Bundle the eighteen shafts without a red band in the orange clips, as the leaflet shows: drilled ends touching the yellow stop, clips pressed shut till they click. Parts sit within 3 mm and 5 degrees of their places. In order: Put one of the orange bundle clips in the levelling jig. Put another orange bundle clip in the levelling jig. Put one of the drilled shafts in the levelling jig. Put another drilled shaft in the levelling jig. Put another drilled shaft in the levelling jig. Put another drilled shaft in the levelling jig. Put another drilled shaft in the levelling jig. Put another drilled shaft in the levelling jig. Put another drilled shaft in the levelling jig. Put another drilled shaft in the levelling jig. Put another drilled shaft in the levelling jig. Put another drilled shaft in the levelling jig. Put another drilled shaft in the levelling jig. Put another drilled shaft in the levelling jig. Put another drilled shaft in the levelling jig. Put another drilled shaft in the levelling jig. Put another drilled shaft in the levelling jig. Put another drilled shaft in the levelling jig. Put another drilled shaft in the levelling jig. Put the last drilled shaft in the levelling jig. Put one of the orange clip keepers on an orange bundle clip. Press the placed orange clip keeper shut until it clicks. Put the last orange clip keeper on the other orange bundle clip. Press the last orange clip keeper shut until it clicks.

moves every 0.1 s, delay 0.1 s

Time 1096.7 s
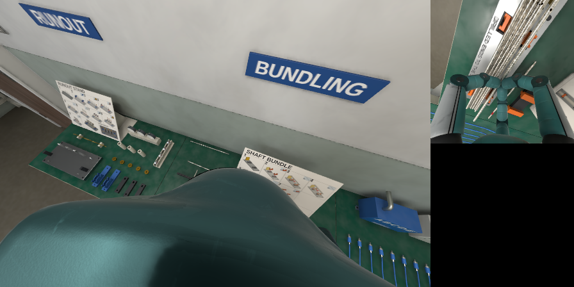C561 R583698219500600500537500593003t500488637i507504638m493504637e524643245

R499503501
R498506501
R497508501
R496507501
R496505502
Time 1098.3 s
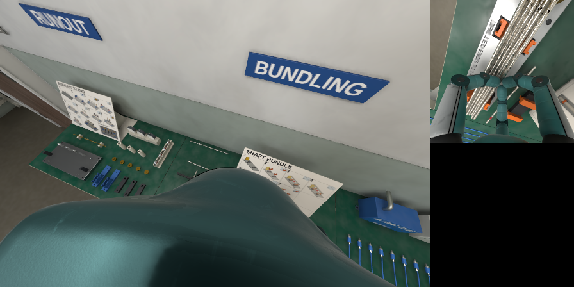C561 R580699221500600500536500593024t500481643i518510646m482510646e521643245

R499487503501498500500t500481504
R498484509502494500500t500485501i507504502
R496482519504488499500t500499499
R491483532506481497500t500503499
R484486542509475497500t500504500
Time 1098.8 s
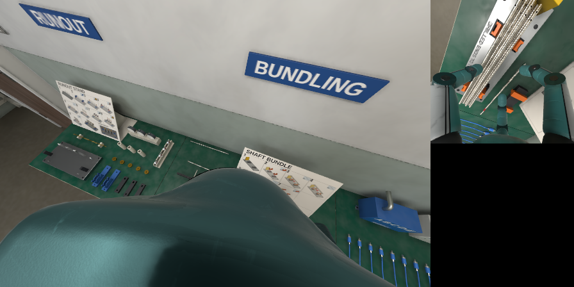C561 R579691227501600504523496597074t500452652i538522652m462522652e515644247

R477489547512471498500
R472491548515469499500
R466492545517469501500
R461492542519470504500
R458492538519470506500
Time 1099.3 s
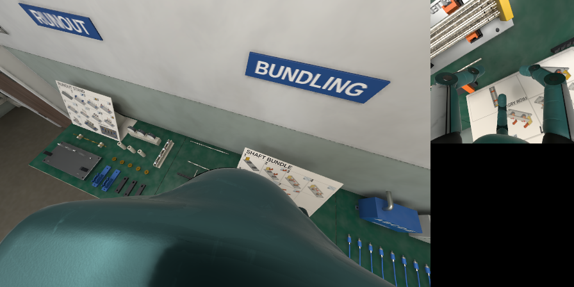C561 R564686252494596528470471591072t500455652i538522652m462522652e498645247

R457492535518471507500
R458493531517473509500
R460493528515474510500
R464491527511475509500
R469490528508477506500
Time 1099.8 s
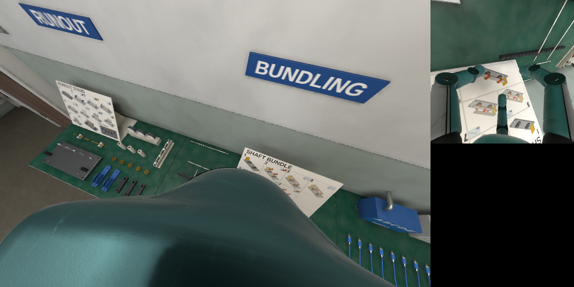C561 R541681270461582543438442554072t500455652i538522652m462522652e490644245

R472491530506479503500
R473491532503480501500
R473491533501482497500
R473492534500484494500
R472494532499486491500
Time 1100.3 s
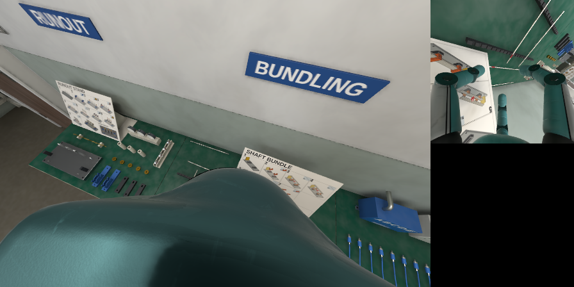C561 R525676286447580529423440524072t500455652i538522652m462522652e492644238

R471496529499488488500
R470499526500489487500
R469502523500490486500
R470505521501492485500
R472508520501492485500
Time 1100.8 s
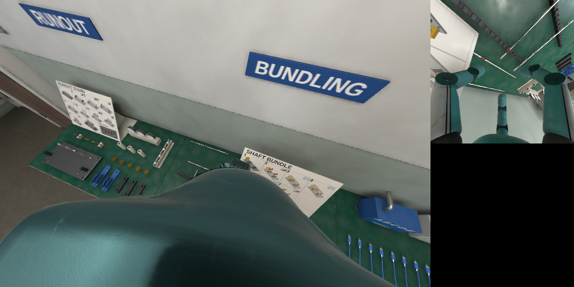C561 R510676300463591517408462507072t500455652i538522652m462522652e502644233

R474510523501493486500
R476512527502494486500
R478514533503494487500
R480516541503494487500
R482517551503495488500
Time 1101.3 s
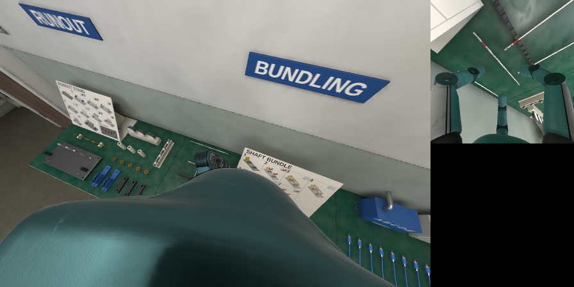C561 R497682315487598517401488494072t500455652i538522652m462522652e504645247

R484517559503496489500
R487519563503497490500
R490521562503497491500
R493523551503498493500
R496523536503499495500
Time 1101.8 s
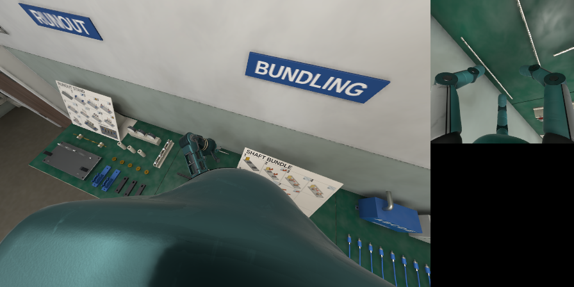C562 R491693347506598520401508487072t500455652i538522652m462522652e494640273

R498522520
R500519508501500499500
R501514502
R500509500
R500505499
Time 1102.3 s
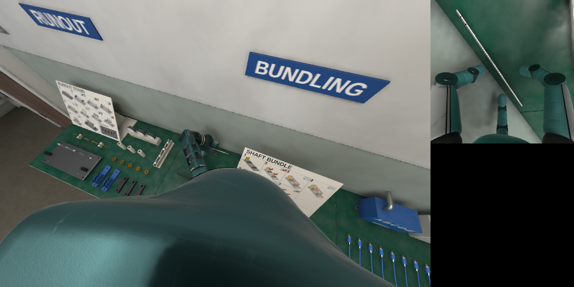C561 R490703355509597522402513487072t500455652i538522652m462522652e491638279

hold
hold
hold
Ri497498501
hold
Ri492495498
